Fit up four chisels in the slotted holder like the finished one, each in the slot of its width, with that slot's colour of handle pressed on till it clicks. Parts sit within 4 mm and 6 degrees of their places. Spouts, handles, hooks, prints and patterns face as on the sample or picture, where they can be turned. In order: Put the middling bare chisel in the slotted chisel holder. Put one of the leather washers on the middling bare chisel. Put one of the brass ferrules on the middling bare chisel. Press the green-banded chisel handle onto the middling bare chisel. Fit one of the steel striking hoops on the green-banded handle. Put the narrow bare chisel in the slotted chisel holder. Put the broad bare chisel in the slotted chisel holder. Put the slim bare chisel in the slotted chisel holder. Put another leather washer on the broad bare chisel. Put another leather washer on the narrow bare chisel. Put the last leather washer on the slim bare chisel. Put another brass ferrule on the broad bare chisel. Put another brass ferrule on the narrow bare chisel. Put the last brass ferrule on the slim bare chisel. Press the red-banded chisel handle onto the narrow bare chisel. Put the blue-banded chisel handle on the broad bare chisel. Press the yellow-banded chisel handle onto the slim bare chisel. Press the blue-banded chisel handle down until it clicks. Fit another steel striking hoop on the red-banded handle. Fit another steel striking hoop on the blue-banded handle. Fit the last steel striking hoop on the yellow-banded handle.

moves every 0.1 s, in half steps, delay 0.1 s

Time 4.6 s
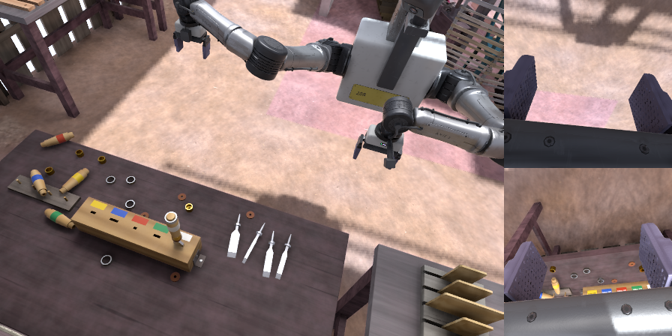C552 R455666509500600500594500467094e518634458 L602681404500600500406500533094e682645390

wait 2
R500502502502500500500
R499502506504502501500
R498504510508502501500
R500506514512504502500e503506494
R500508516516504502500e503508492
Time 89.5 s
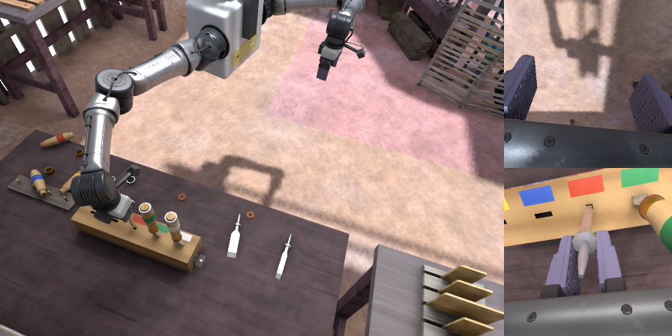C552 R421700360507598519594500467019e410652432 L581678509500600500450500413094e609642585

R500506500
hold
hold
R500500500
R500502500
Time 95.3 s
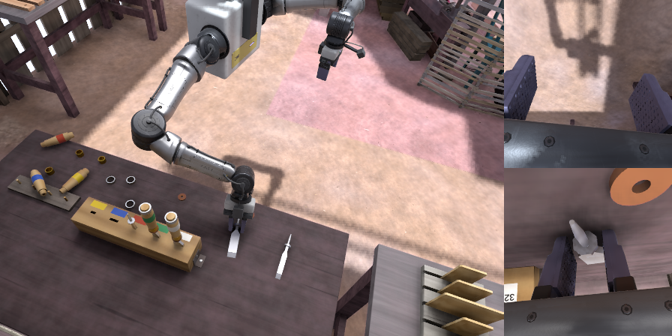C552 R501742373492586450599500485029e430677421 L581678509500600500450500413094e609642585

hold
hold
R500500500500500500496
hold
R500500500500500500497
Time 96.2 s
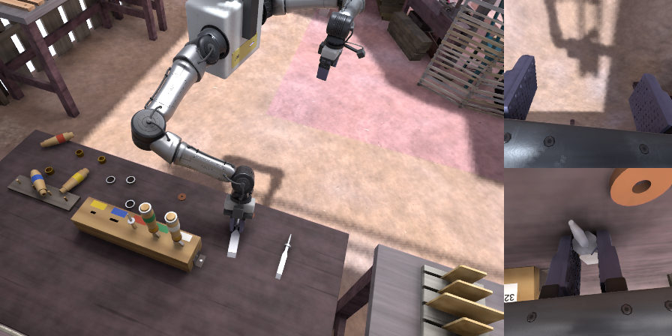C552 R501742373492586450599500485020e430677421 L581678509500600500450500413094e609642585

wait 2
R500492498494500501500
R501484496486500502500
R499472494473500504500
R497464491465500505500
R497460491461500506500
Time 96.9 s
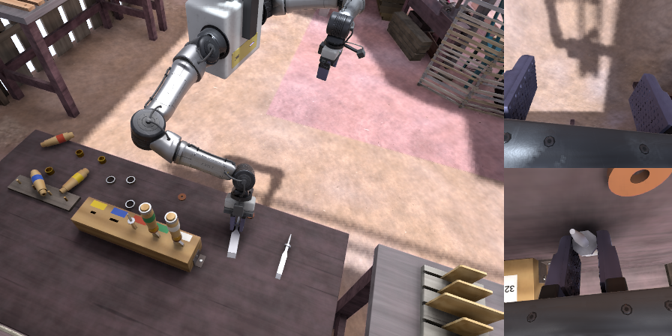C552 R500738372491579439599500485020e430677421 L581678509500600500450500413094e609642585

R499460492461500506500
R501468492469500505500
R501478494477500503500
R500488498
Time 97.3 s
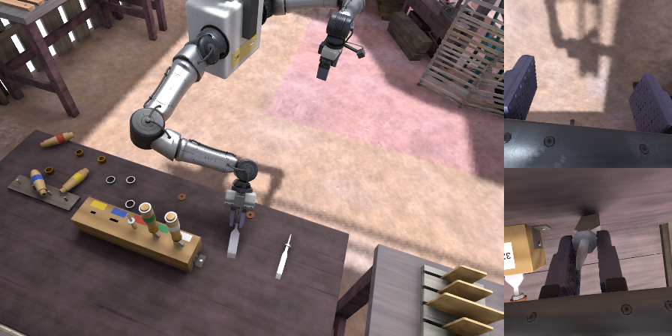C552 R500731370488562422599500485020e430677422 L581678509500600500450500413094e609642585

R500494500496500501500
hold
hold
R499496496506500499490
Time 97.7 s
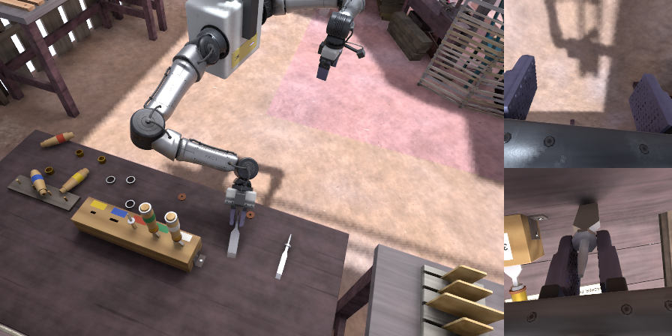C552 R500730370488559420599500485020e430677422 L581678509500600500450500413094e609642585

R498492490514500498490
R497482481525500496490
R495476477535500495500
R496472475539500494500
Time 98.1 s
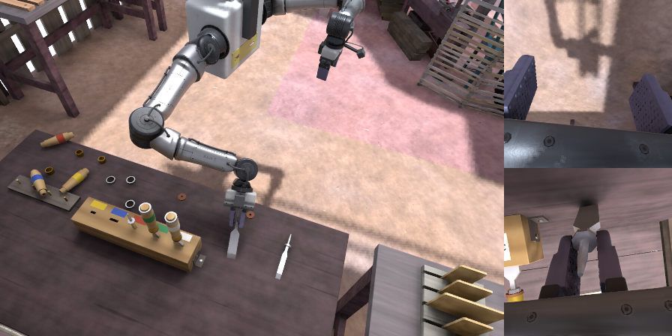C552 R500728368489569428599500485020e429674422 L581678509500600500450500413094e609642585

R497470477537500494500
R497466483527500496500
R495460493517500497500
R481458507509502497500
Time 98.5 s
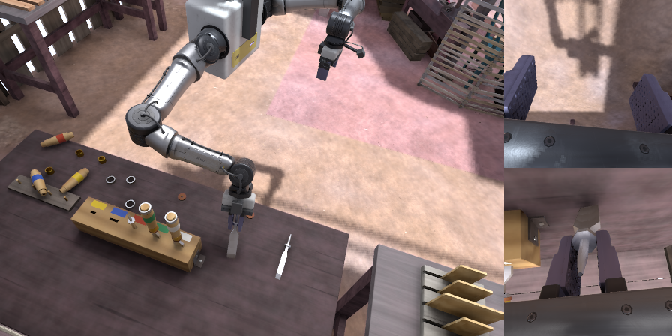C552 R499721364492584447599500485019e428672421 L581678509500600500450500413094e609642586

R464456521509502497500
R438452537512502498500
R420448548517504497500e425420539
R405446552519506495500
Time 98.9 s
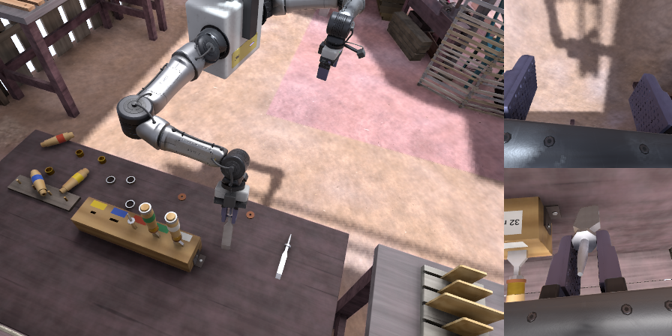C552 R490712369493588454599499484019e418659426 L581678509500600500450500413094e609642586

R399448551521506495500
R396450545523506495500
R393454536525506494500
R391458524525506494500
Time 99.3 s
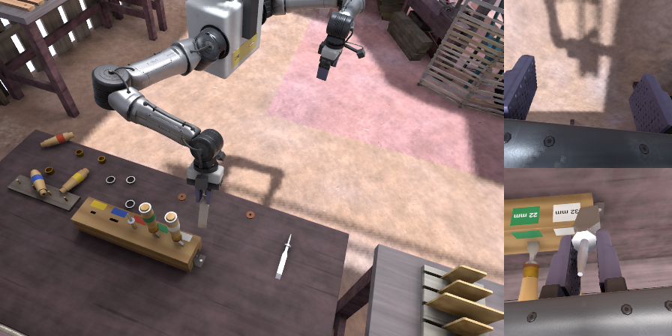C552 R470702379495594468598498480019e403643439 L581678509500600500450500413094e609642586

R389464513525506494500
R387472501525506494500
R384478490525506494500
R380482479525506494500e480504521
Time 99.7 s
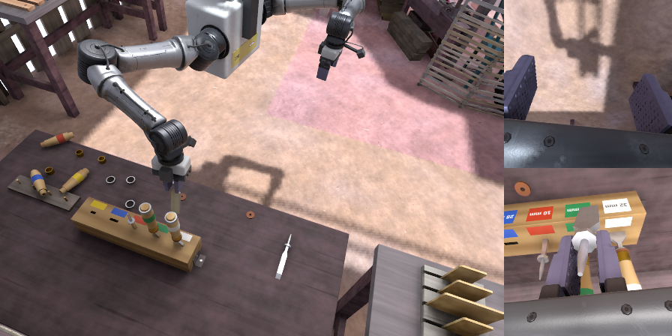C552 R447695381499599486597498475019e395637450 L581678509500600500450500413094e609642586

R379486471527508496500
R379492461527508494500
R380496453527506494500
R388500452525506496500
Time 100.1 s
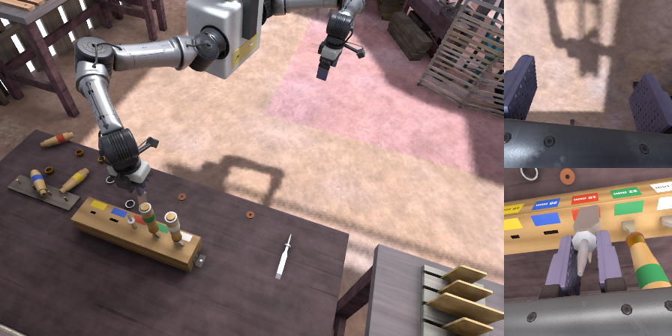C552 R423693375504600505595498470019e395640448 L581678509500600500450500413094e609642586

R404502455523506497500
R432512467516504499500
R461522480508502499500
R481528491504500501500
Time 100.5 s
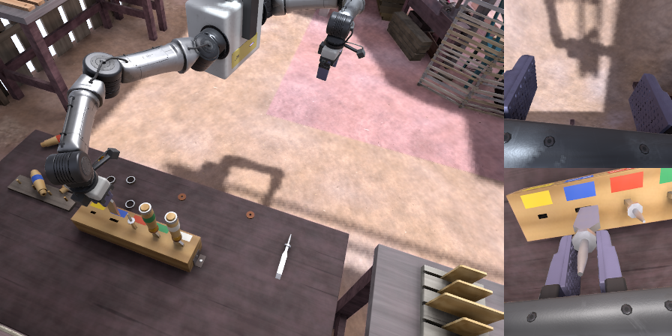C552 R405694367507598519594499467019e402647440 L581678509500600500450500413094e609642586

R492528497
hold
R502506500
hold
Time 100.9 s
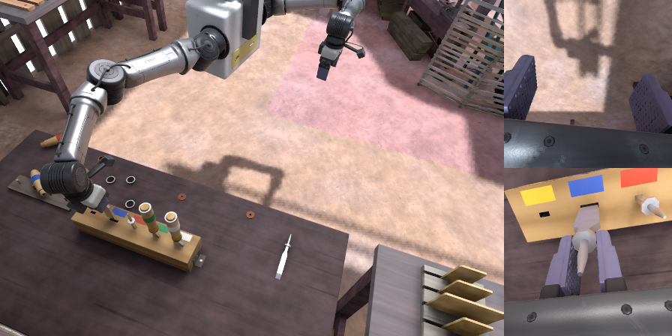C552 R403698366507598520594500467019e402648439 L581678509500600500450500413094e609642585

hold
R498504498
R499510496502500500500
R501514496
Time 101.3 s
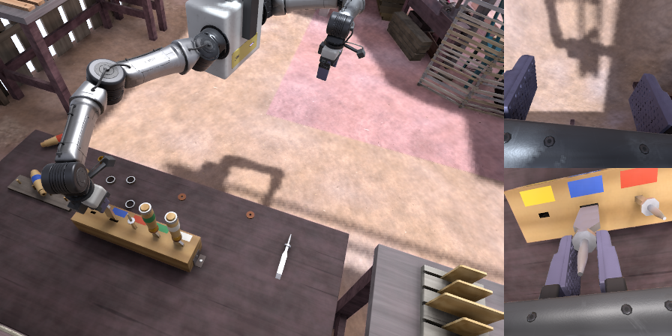C552 R403699366507598520594500467019e403649438 L581678509500600500450500413094e609642585

R500512498
hold
hold
hold
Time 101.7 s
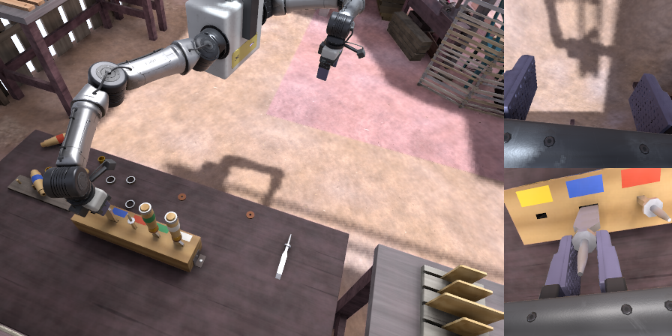C552 R403701366507598521594500467019e403649438 L581678509500600500450500413094e609642585

R500510502
R501522504
R501534504
R500538500
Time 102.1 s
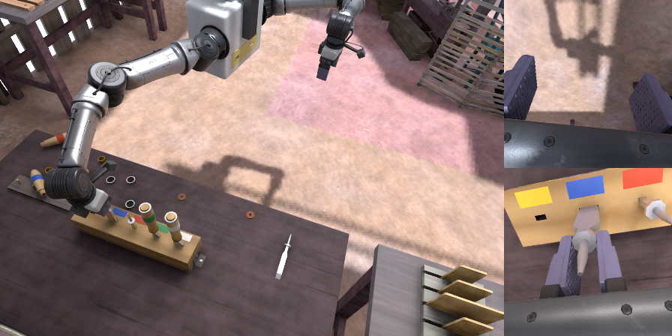C552 R404704366507598521594500467019e402650438 L581678509500600500450500413094e609642585

R500542498
R500542498
R500538500
R500530502500500500515
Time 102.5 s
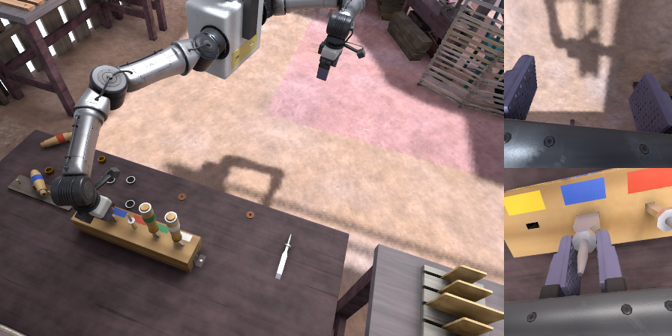C552 R404713366507598521594500467019e403653437 L581678509500600500450500413094e609642585

R498518500
hold
hold
hold
